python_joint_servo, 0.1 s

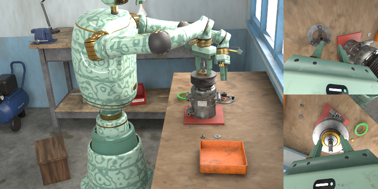R joints 108 21 -94 86 135 -111 49, 522 -81 235, -1 -1 -100, -79 62 0, 56. L joints 84 28 -79 72 114 -85 54, 607 112 125, 8 -38 -92, -20 -91 35, 44. Torso joints 294. Base. Camera 680 -1615 797, -27 88 -40, 96 26 -7
right.servo_j([1.891, 0.367, -1.638, 1.502, 2.355, -1.934, 0.852])
right.gripper.move(0.056)
left.servo_j([1.472, 0.493, -1.372, 1.256, 1.997, -1.484, 0.948])
left.gripper.move(0.044)
torso.move(0.294)
base.move(0.000, 0.000, 0.000)

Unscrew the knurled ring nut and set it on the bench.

right.servo_j([1.819, 0.362, -1.531, 1.494, 2.342, -2.046, 0.399])
right.gripper.move(0.046)
left.servo_j([1.409, 0.596, -1.280, 1.386, 2.034, -1.358, 0.934])
